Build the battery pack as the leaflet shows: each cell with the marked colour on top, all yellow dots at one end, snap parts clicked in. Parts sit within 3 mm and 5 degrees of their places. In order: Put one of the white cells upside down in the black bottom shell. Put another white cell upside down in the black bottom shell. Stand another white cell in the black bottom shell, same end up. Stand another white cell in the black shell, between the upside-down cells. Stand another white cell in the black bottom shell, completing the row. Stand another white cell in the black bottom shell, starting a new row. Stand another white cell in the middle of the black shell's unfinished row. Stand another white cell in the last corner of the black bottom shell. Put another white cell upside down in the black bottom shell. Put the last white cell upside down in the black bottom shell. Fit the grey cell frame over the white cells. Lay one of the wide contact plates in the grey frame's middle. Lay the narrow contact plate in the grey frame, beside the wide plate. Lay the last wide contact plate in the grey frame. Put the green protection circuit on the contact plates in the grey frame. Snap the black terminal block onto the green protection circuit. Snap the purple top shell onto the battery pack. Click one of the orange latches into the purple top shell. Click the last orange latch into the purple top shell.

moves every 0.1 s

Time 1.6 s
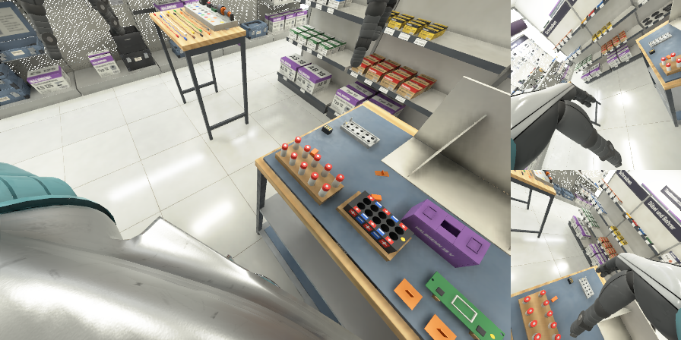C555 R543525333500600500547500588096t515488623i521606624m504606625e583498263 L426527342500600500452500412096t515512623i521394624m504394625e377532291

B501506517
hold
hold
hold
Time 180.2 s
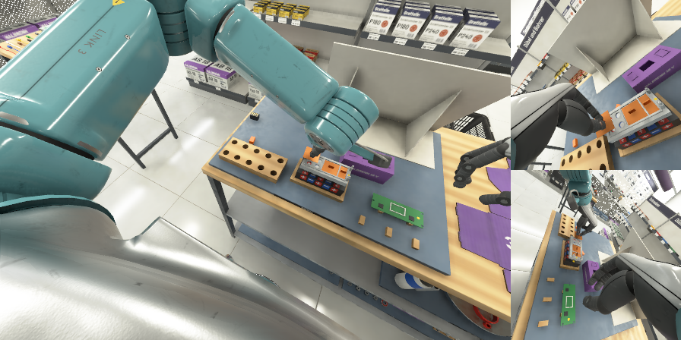C555 R593562287500600500455500589022t515528624i523565625m506565625e626542204 L537583325497600509467507406000t515459625i516446626m507456567e469512329

L512519502503510500500e506506500
L506511501501505499500e503505500
Lt501495499i501506498m500499499
hold
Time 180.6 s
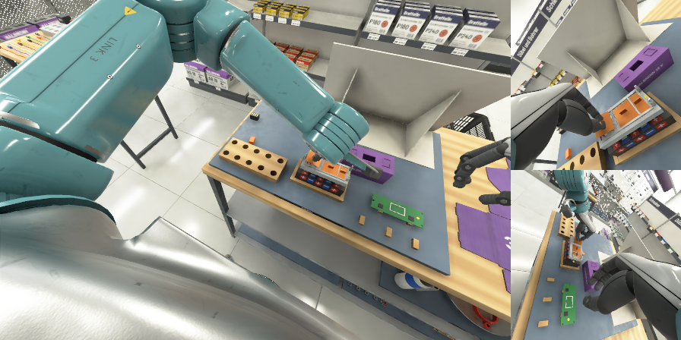C555 R593562287500600500455500589022t515528624i523565625m506565625e627543204 L540587325498599511461509408000t515459625i516446626m507456567e471514329

L500500500
hold
hold
hold
L499500500500500496500
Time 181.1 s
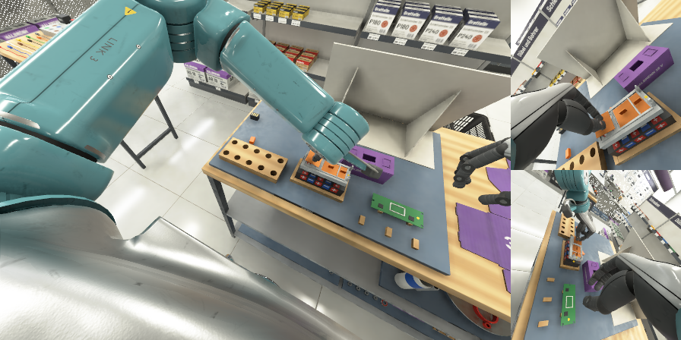C555 R593562287500600500455500589022t515528624i523565625m506565625e626543204 L540587325498599511461509408000t515459625i516446626m507455566e471514329

L499500499499501492500
L498501499499501490500
L498501499499501491500
L499502500499501494500
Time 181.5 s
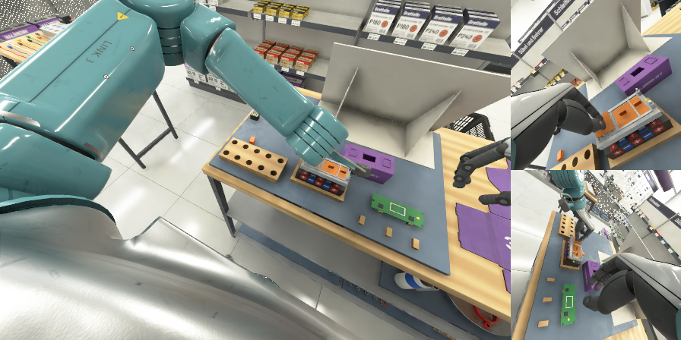C555 R593562287500600500455500589022t515528624i523565625m506565625e627543204 L540588325511599509461513409000t515459625i516446626m507455566e466517331

L500502500
L500502500500500500500
L500502500
L500502499
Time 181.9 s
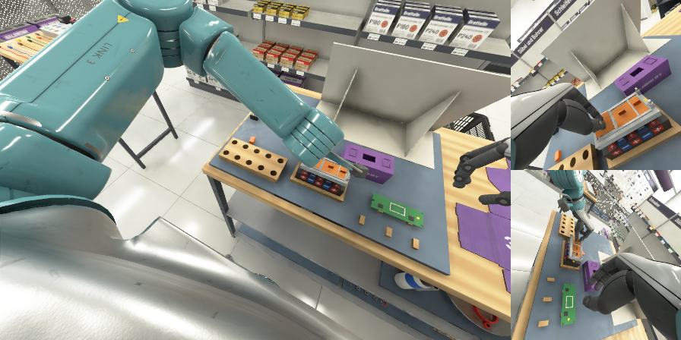C555 R593562287500600500455500589022t515528624i523565625m506565625e626543204 L540588325512599509461513409000t515459625i516446626m507455566e465517332

L501501498498500500500
L500501499496500499500
L500501501494500498500
L500502502493500498500
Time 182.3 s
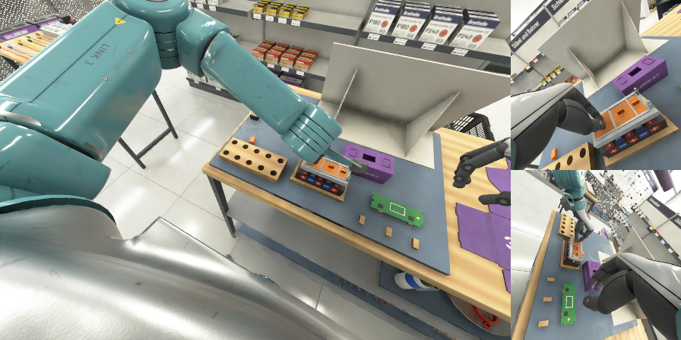C555 R593562287500600500455500589022t515528624i523565625m506565625e626543204 L540589325514599503462508408000t515459625i516446626m507455566e463518332

L499502502494500499500
L499502501496500499500
hold
hold
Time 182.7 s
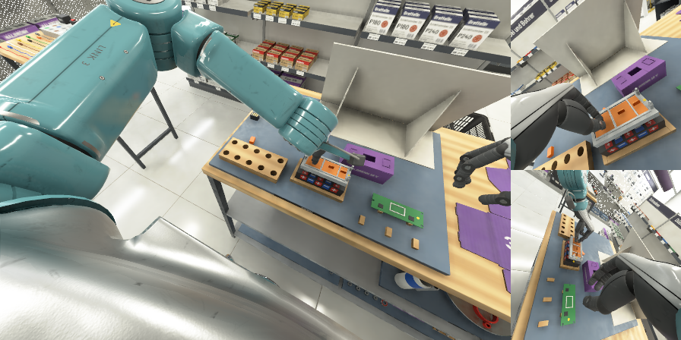C555 R593562287500600500455500589022t515528624i523565625m506565625e626543204 L540589325515599498462504408000t515459625i516446626m507455566e460519333

hold
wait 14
R500506501500504500500t500498500i500502500m500502500 Lt501496498i501505498
R500512503500509500500t500493500i500507500m500507500 L500500500500500501500t500498499i500502499
R500518505500513500500t500488500i500512500m500512500 Lt500501500i500499500
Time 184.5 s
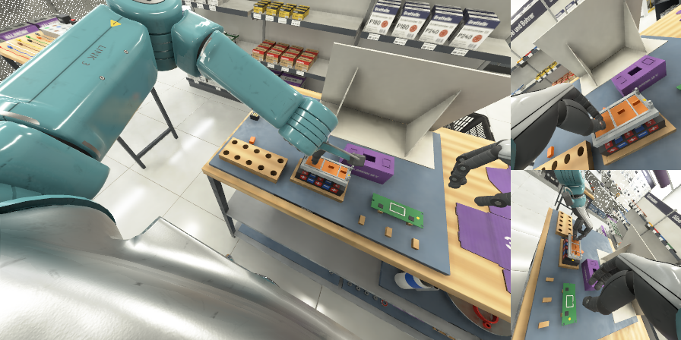C555 R593564287500600500460500592027t515526624i523567625m506568625e626543204 L540590325514599498462504408000t515460625i516446626m507455566e461519333

R501523506500516500500 L501500500500500500500i500499500
R501526507500519500500t500494500 Lt500502500i500498500
R501526507500520500500 L500500500t500503500i500498500
R500526507500519500500 Lt500506500i499496500
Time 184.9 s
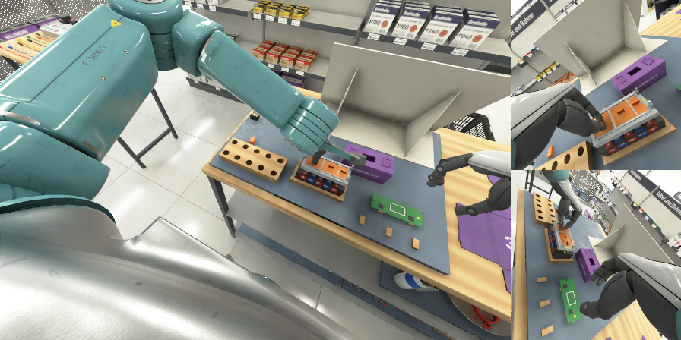C555 R593574290500600500485500599046t515517624i523577625m506577625e626546203 L540589325514599498462504408000t515461625i516444626m507455566e461519333

R500527507500519500500 L499498501t500508500i499494500m500501503
R500527507500519500500 L496490502500502500500t500507500m500501505e492490500
R500526507500519499500 L492480503500505501500t501503500e486484499
R500526506500519499500 L484470505501511502500i500499500m500501503e469479500
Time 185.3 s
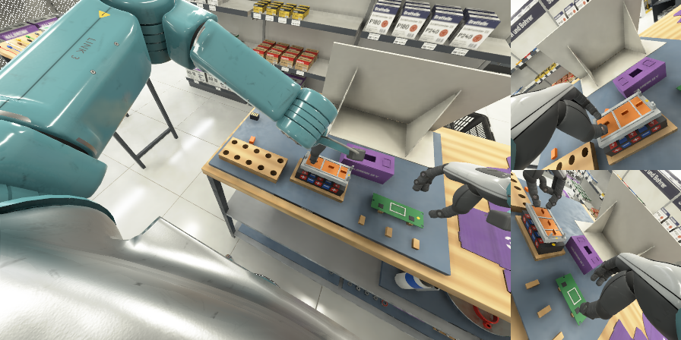C555 R593584293500600499509501600046t515516624i523577625m506578625e624552206 L539587325514599498460504409006t515469625i515439626m507456570e457516333

R500526506501519500500 L478464507501516502500t500499500m499500502e458479498
R500526507501519500500 L473462509501518502500m499500502e448480496
R501526507500518500500 L472462510501518502500m500500502e448482492
R501524505500515500500 L472462510501519503500
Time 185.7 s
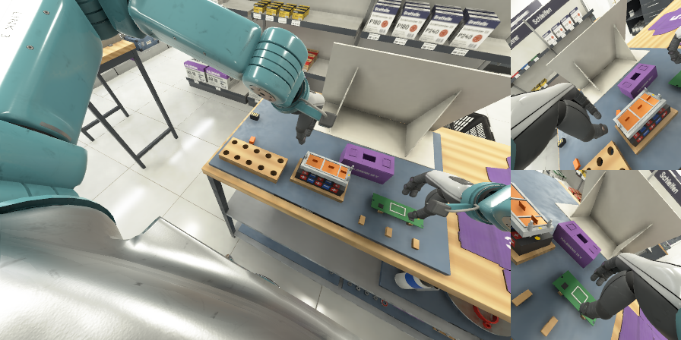C555 R593595295500600500536500593047t515516624i523577625m506578625e622559210 L529572328511599497441504420006t515468625i516439626m506457573e438507331

R500520503500510499500 L472463510500519503500
R500512501500505499500 L472469510501519503500
L472478510501519502500
R500501500 L472492509502519502500
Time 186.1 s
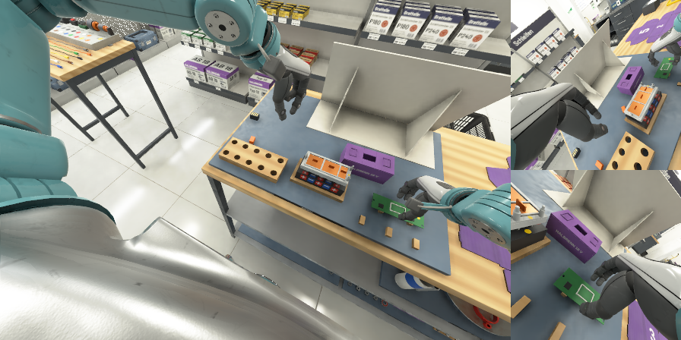C555 R594602296500600500547500588047t515516624i523577625m506578625e620563212 L516557333506600496419502441005t515468625i516439626m507457574e420506326

L472503509502519502500
L471509510502519503500
L472509510502519502500
L472508509503519502500
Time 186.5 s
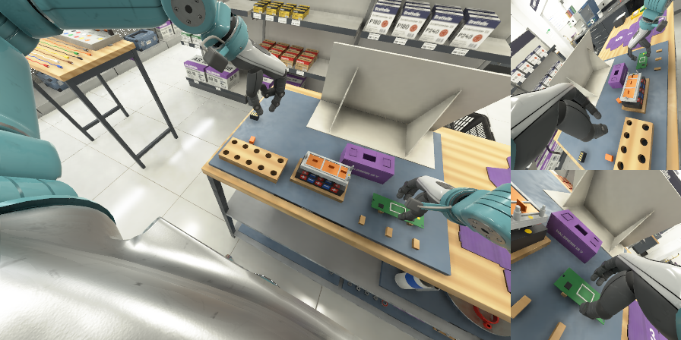C555 R594602296500600500547500588047t515516624i523577625m506578625e620563212 L504559337503600497406502465005t515468625i516439626m507457574e408514323

L474508508503519502500
L478507508502515502500e488507493
L483506506501511502500
L491502503501506501500
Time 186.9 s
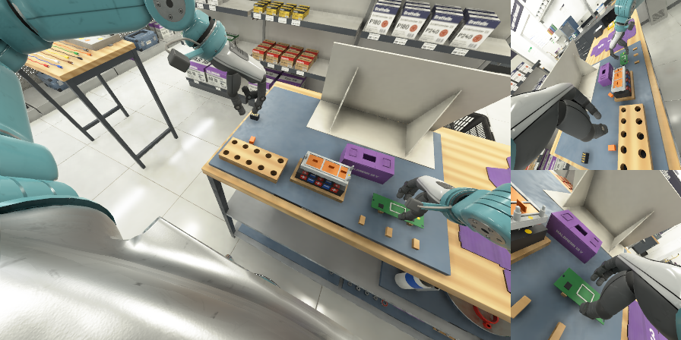C555 R594602297500600500547500588047t515516624i523577625m506578625e620563212 L495562340501600500401501486005t515468625i516439626m507457574e401518320

hold
hold
hold
L506503498500496500500
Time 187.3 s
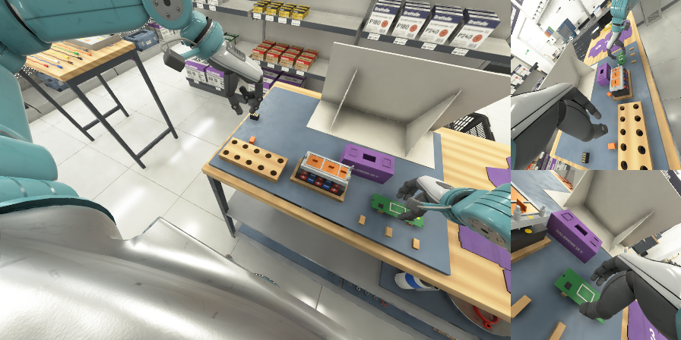C555 R594602297500600500547500588047t515516624i523577625m506578625e620563212 L494562340500600500401500488005t515468625i516439626m507457574e401518319

L512506496500492500500
L520510493500487500500
L525511492500484500500
L527512491500482500500
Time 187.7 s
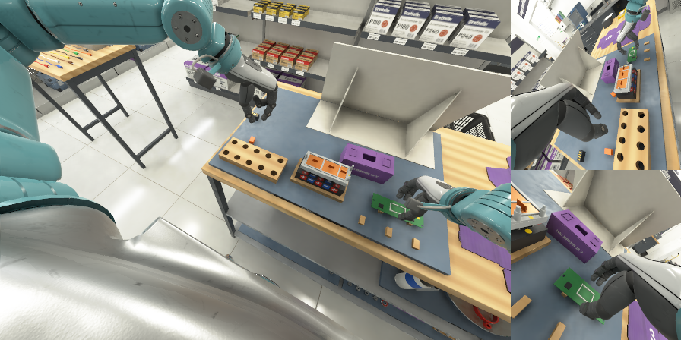C555 R594602297500600500547500588047t515516624i523577625m506578625e620563212 L503566337500600500405500469005t515468625i516439626m507457574e406516323

L528513491500481500500
L528513491500481499500e533489513
L529513491500481499500
L528513490500481500500
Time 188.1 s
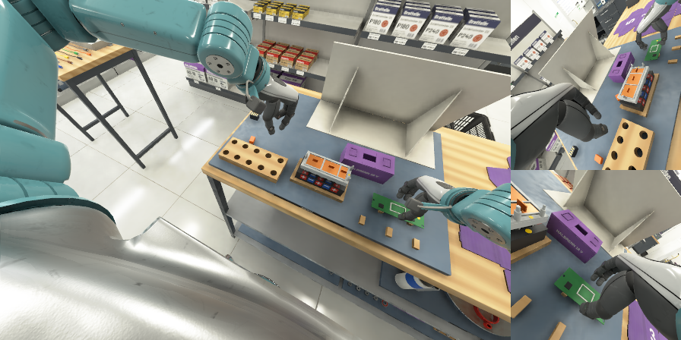C555 R594602296500600500547500588047t515516624i523577625m506578625e620563212 L513571334500600500415500447005t515468625i516439626m507457574e420512328

L528513490500480500500
L528513491500480499500
L529513491500481499500
L528513490500481499500
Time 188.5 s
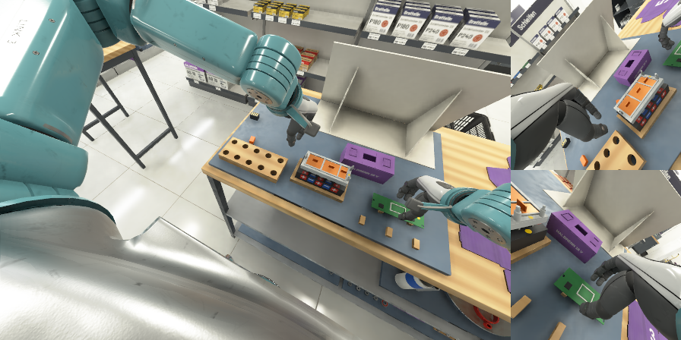C555 R594602296500600500547500588047t515516624i523577625m506578625e620563212 L526577330500600500435500424005t515468625i516439626m507457574e439511332

L528513490500481500500e552501501
L528513491500481500500e551502497
L526513492500482500500e547506495
L520514493500486499500e536508495
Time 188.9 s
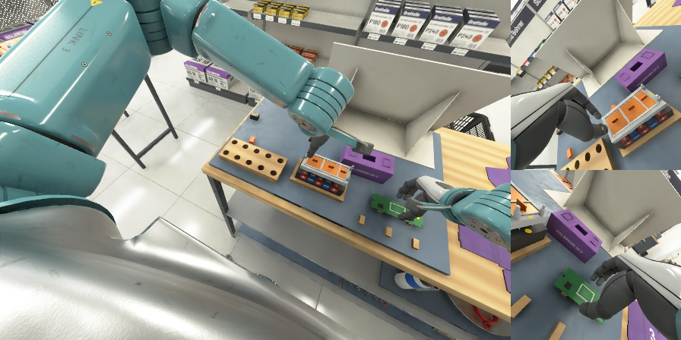C555 R594602297500600500547500588047t515516624i523577625m506578625e620563212 L537583326499600500457499410005t515468625i516439626m507457574e460513332

L514513495500491499500
L507509497500495500500
hold
hold
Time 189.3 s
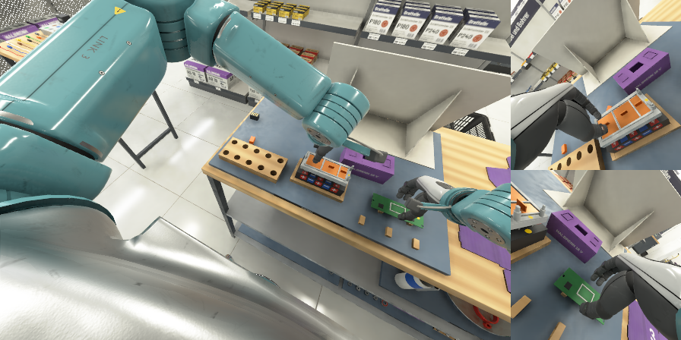C555 R594602297500600500547500588047t515516624i523577625m506578625e620563212 L540586325500600500463500407005t515468625i516439626m507457574e467515330

hold
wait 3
L500501500
L500504500
L500506500
